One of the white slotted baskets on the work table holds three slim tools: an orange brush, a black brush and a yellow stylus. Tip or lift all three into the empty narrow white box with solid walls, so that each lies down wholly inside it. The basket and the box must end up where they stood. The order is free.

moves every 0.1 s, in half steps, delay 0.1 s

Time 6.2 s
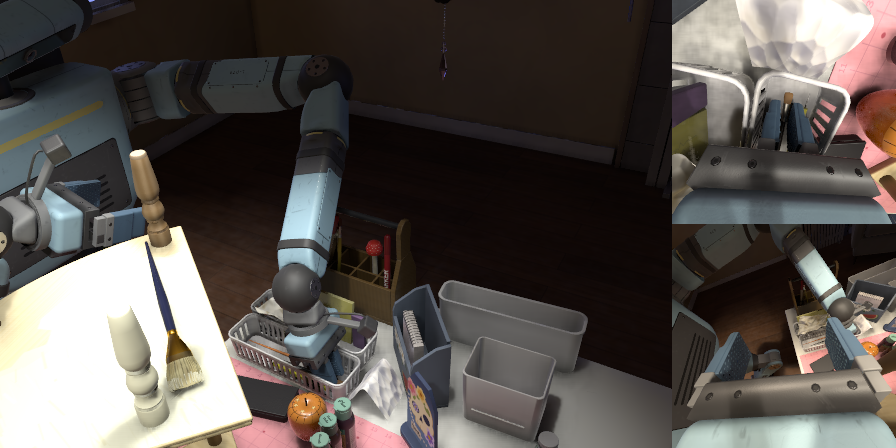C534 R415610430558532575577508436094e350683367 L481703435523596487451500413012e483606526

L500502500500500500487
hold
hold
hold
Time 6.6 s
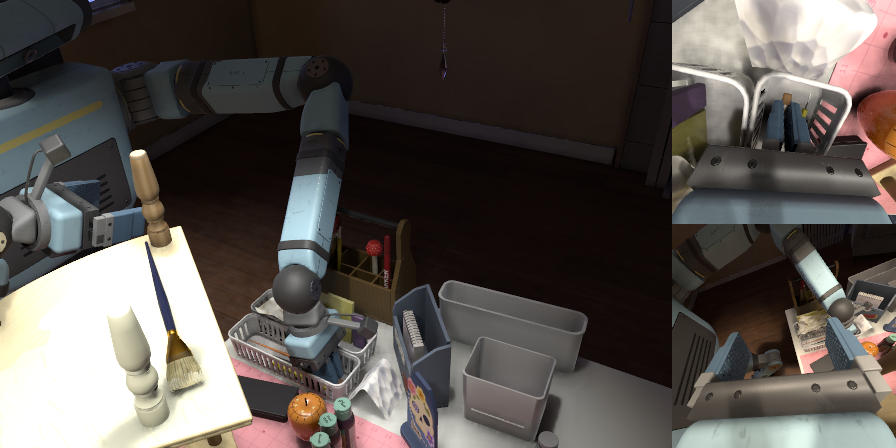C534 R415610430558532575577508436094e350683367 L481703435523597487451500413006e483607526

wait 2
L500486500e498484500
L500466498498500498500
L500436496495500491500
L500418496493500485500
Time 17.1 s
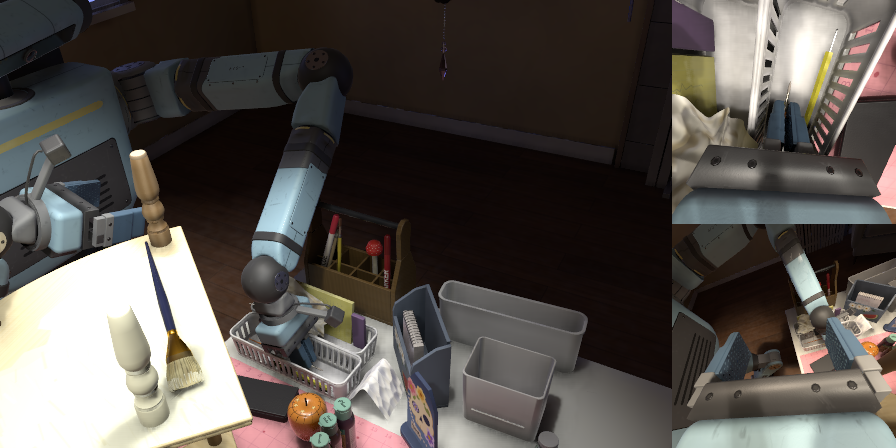C534 R415610430558532575577508436094e350683367 L469702445526596493448508415005e484603527

hold
L498486498
L496464496498500498500
L497436490490500495500
L497418488483500492500e498452526
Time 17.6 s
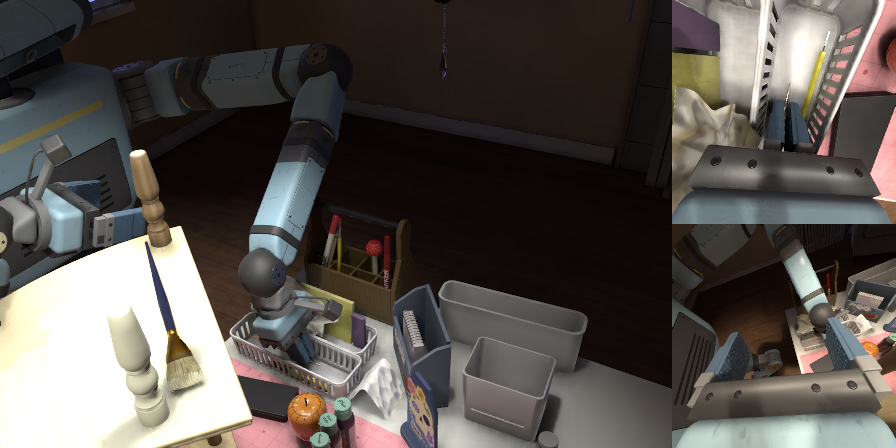C534 R415610430558532575577508436094e350683367 L468697444528596492448508415005e483601528

L497430490483500492500e498454526
L497452492486500495500
L498478496
L500494498498502498500
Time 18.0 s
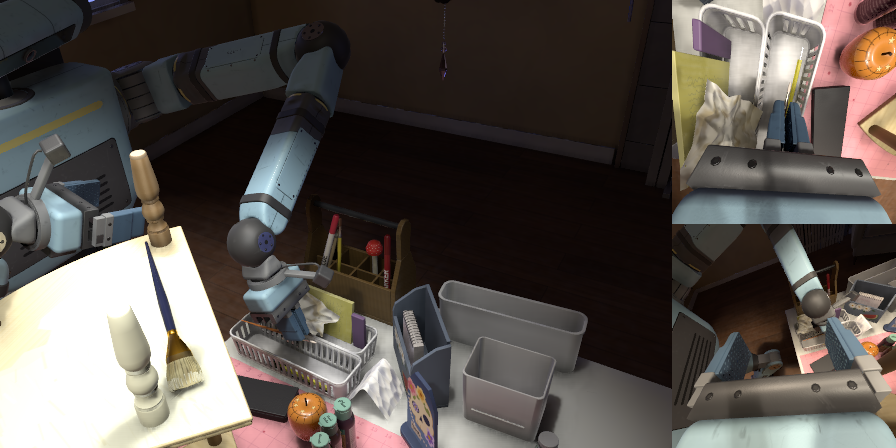C534 R415610430558532575577508436094e350683367 L468684442532593481448500414005e483593533

hold
L500500500500500500500
L502498500
L506484501498500498500
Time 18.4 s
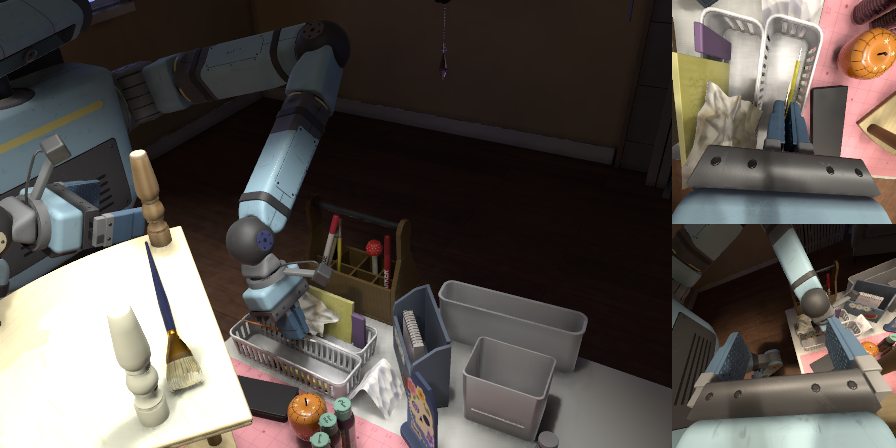C534 R415610430558532575577508436094e350683367 L468684442532593481448500415005e483592533

L512464499496500496500
L524436500495500493500
L536416501495500489500e493452533
L550410503495498489500e491450537
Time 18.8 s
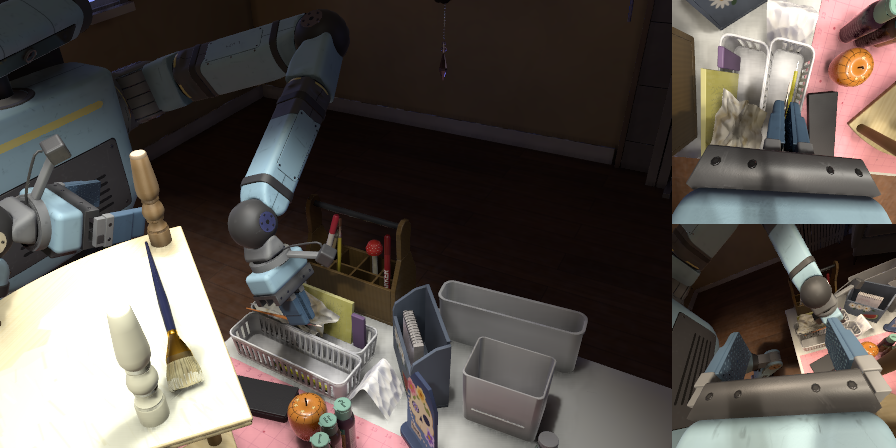C534 R415610430558532575577508436094e350683367 L471676442535591478448500415005e483589537

L562416504495498489500e492460541
L580436505495498491500e497478538
L594454505495498493500e501490536
L602476505496498496500
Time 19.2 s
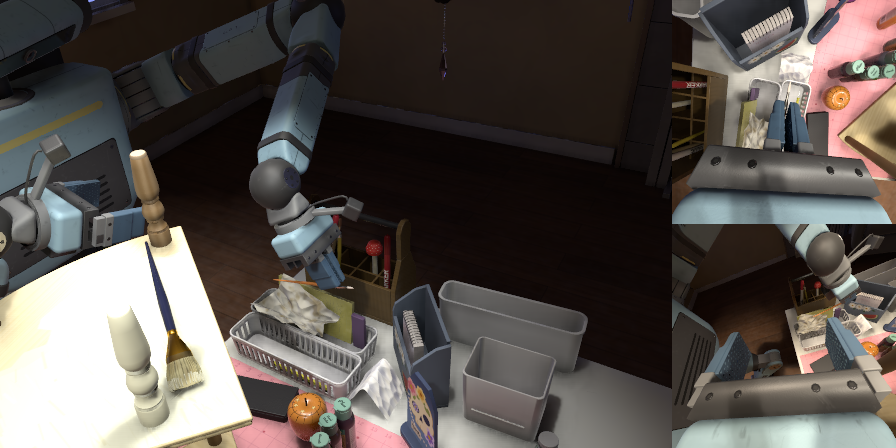C534 R415610430558532575577508436094e350683366 L487657443542587475449500414005e481580545

L606490506498498496500
L606496506
L606498508500498498500
L606498508498496498500e506516501
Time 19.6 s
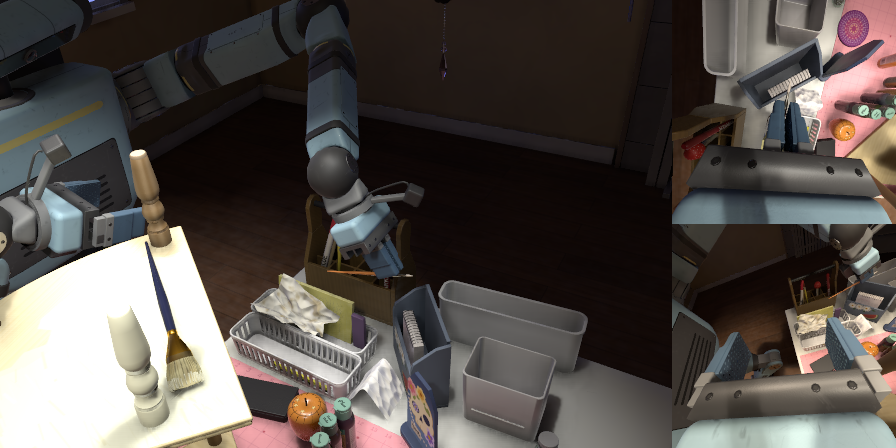C534 R415610430558532575577508436094e350683367 L510654444544586474450500413005e483583550

L606498506498496496500
L604498506
L604498508498498498500
L606498508498496498500
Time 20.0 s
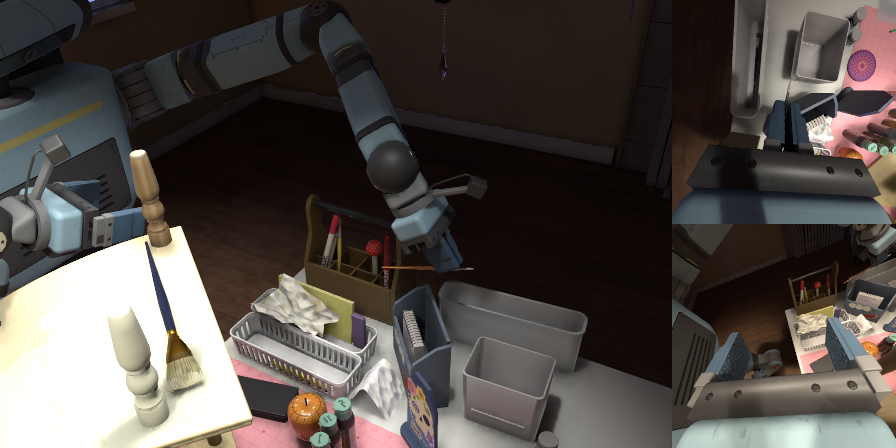C534 R415610430558532575577508436094e350683367 L534654445546585475452500412005e484588550

L606500506
L604506504500498498500
L598516505498496496500
L572548505
